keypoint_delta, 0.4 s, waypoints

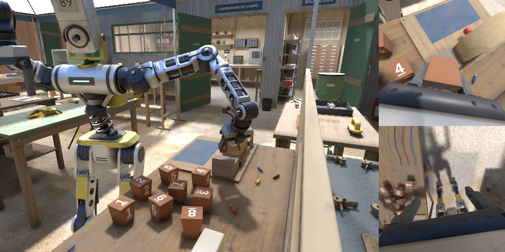R -498 98 668, 0 100 0, -98 0 20, 110. L 155 369 907, -20 83 52, 93 0 37, 58. Base. Camera 507, 0 30 96, 100 1 0

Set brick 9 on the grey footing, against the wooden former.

R500500500 L475526514557468513567469580 B500500500
